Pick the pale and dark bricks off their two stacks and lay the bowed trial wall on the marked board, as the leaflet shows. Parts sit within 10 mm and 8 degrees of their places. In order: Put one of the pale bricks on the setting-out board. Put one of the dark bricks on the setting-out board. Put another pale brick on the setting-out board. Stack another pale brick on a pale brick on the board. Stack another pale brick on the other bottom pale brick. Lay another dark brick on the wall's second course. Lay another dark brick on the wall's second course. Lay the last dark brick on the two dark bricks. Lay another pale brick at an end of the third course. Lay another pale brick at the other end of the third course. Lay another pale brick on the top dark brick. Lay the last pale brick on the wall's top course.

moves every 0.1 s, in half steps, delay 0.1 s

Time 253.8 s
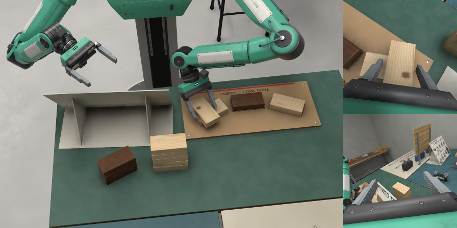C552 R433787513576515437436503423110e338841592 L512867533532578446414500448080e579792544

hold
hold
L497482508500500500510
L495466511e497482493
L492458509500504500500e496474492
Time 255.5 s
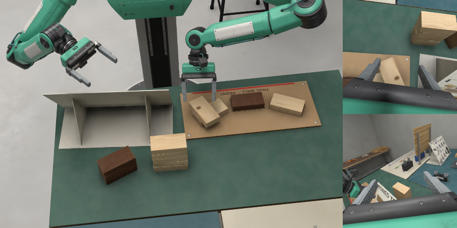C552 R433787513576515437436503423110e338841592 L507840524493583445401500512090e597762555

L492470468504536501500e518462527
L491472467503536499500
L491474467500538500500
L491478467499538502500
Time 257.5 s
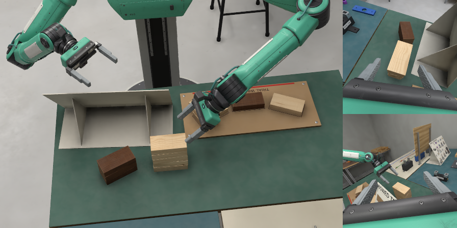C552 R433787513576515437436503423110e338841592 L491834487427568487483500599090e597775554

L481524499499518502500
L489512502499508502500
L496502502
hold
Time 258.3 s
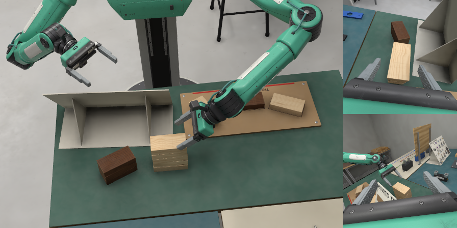C552 R433787513576515437436503423110e338841592 L486840487425566496494500600090e592781551

L466536501500498500493e472514481
L470532502e473516482
L474528502500500500490e475516483
L484518502e482510488
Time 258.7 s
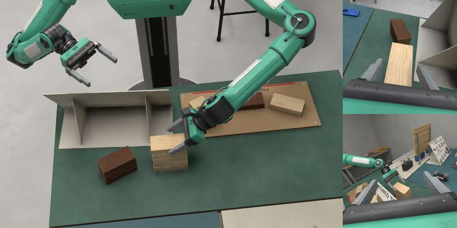C552 R433788513576515437436503423110e338841592 L478848487425566495493500600074e587783547

L493508500e492512497
L499502502
hold
L501498503
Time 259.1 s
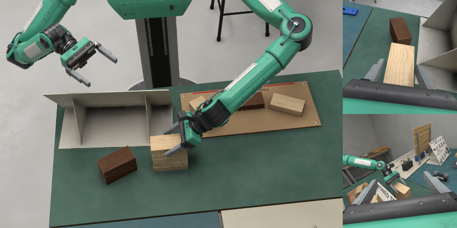C552 R433787513576515437436503423110e338841593 L477850486425566495493500600074e586785547

L501498503500500500474
hold
hold
hold
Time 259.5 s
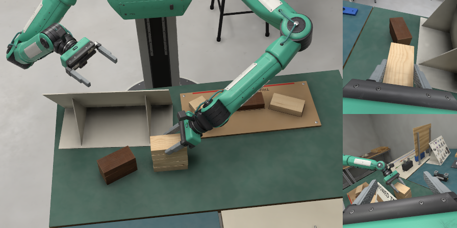C552 R433787513576515437436503423110e338841593 L477850487425566495493500600060e586785547

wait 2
L506484509
L515472517498498499500
L534472532498490499500
L553478547500482500500
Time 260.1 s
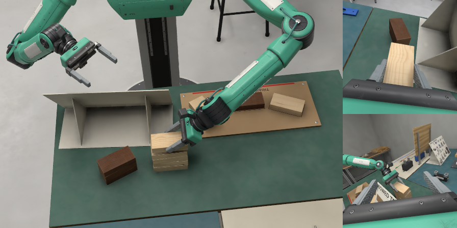C552 R433787513576515437436503423110e338841593 L479846489426567494492500600060e591781550

L570484557501478503500
L580490561502478501500
L585496560500478500500e569462570
L586498558500476500500
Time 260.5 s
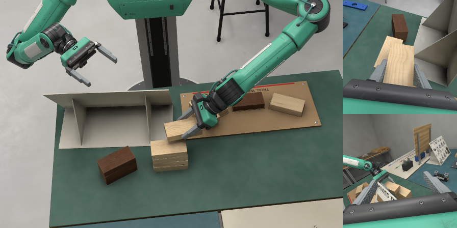C552 R433787513576515437436503423110e338841593 L494844500427566482476500597060e606772564

L588500556500476500500
L589502555500478500500
L593504552501476498500e555500597
L592504550503476499500e553514608
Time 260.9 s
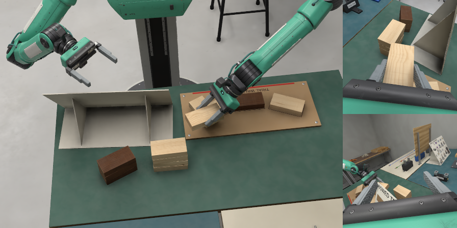C552 R433787513577515437436503423110e338841593 L513844512432566469459500591060e619769584

L595504549502476501500
L596506547500476500500
L595504545500476500500
L596506543500476500500
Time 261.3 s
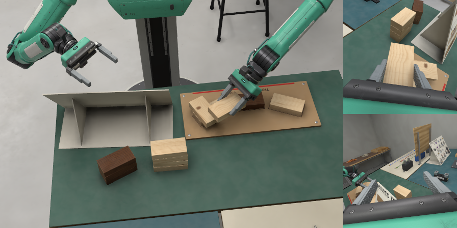C552 R433787513577515437436503423110e338841592 L534846522438566457443500582060e627772610

L600506541500476500500
L601508539501476498500
L601508536501476498500
L602508535500476500500
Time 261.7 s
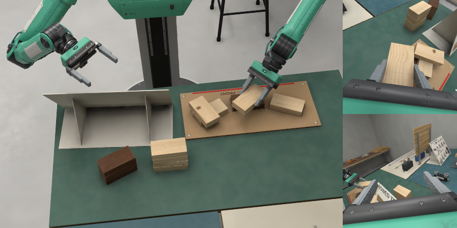C552 R433787513576515437436503423110e338841592 L555847530447566447429499571060e629775635

L600508531500476500500
L604510529500474500500
L603514526500476500500e485506572
L603516523498476499500e483514561
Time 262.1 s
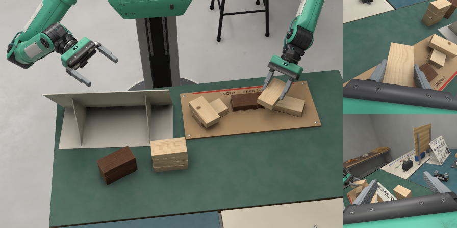C552 R433787513576515437436503423110e338841592 L579850537458566438417499555060e626775653

L591520518498476499500
L574524511500476500500
L549526506501480498500
L525524502501484498500
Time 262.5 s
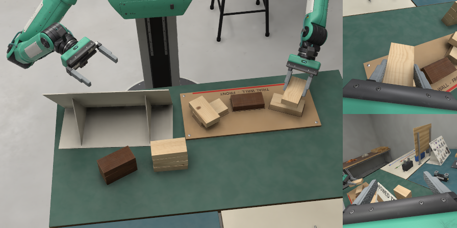C552 R433787513576515437436503423110e338841592 L595856539469566432409499541060e624776659

L508512503500490500500
L501502503
hold
hold
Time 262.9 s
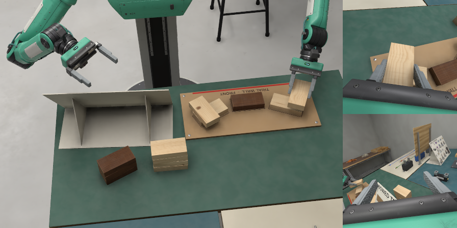C552 R433787513576515437436503423110e338841592 L597858540472566430407499536060e624775658

hold
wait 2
L497498501
hold
hold
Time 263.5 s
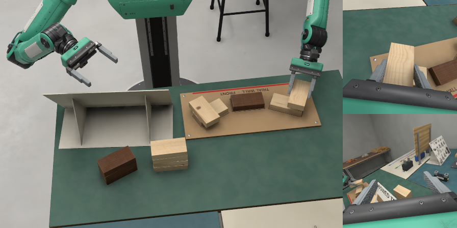C552 R433787513576515437436503423110e338841592 L596858539472566431407499536060e624775657

hold
L493508503
L490522501498502499500
L491534499
L496536499
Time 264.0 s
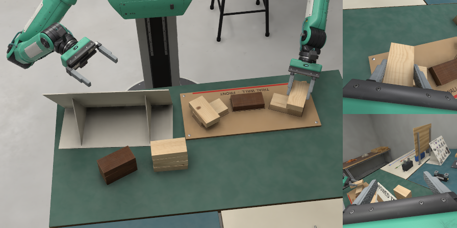C552 R433787513576515437436503423110e338841592 L595862539472566430407500537060e625775654

L498530503
L498518503
L499508502
L499502502500500500520
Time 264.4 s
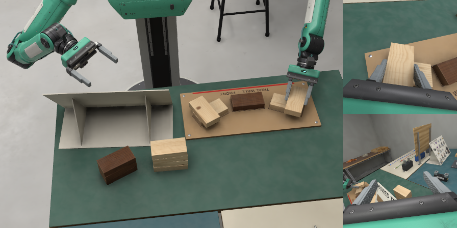C552 R433787513576515437436503423110e338841592 L595867539472566430407500537060e626776651

hold
hold
hold
hold
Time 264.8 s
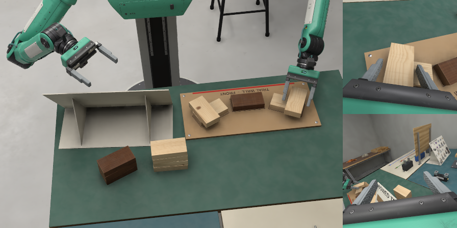C552 R433787513576515437436503423110e338841592 L595867539472566430407500537080e626776651

hold
L499480504500500500510e498496511
L499462502e496494517
L492450483503502499500e500492500
L481446456507508497500
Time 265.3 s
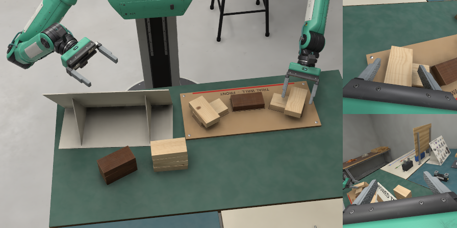C552 R433787513576515437436503423110e338841592 L595861538471567431407499538090e626775653

L469450431507510497500
L459460417508510496500
L450466413508512496500
L444470414508512496500
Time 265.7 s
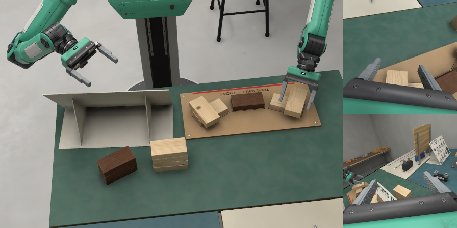C552 R433788513576515437436503423110e338841592 L587853522468571438411500545090e628774637

L439472416507512497500
L432474418505510496500
L428478421506510494500
L425480425506510494500e483488385
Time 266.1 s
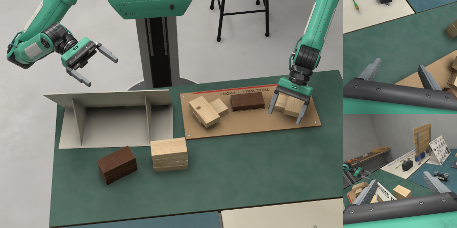C552 R433787513576515437436503423110e338841592 L574848504465575444415500552090e628774614

L420482429508510496500e476486388
L414482430506512494500e466486388
L413486437506512494500e461486392
L409484439506510494500
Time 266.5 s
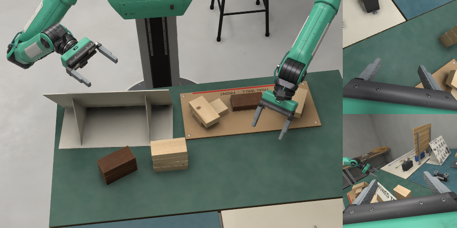C552 R433788513576515437436503423110e338841592 L557845488464579451419500559090e622770591

L403486444506510494500
L399488449506510494500
L397490455506510494500e438488406
L394490458505510496500e431486408
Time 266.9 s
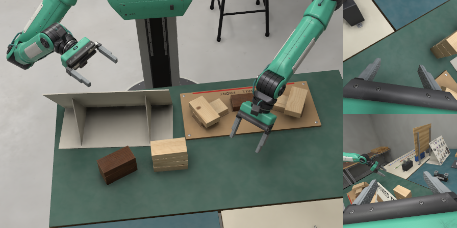C552 R433787513576515437436503423110e338841592 L533843476464584459425500566090e610768570

L394492465505510496500
L391494473504510493500
L387494478504512493500
L389496483506510494500
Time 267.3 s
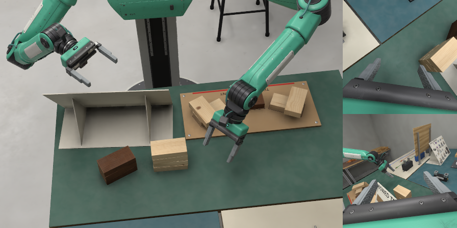C552 R433787513576515437436503423110e338841592 L513842470464586464429500571090e595766553

L387498489506510494500e412494434
L385498495503510495500e410492440
L385498503503510495500
L385500510504510493500
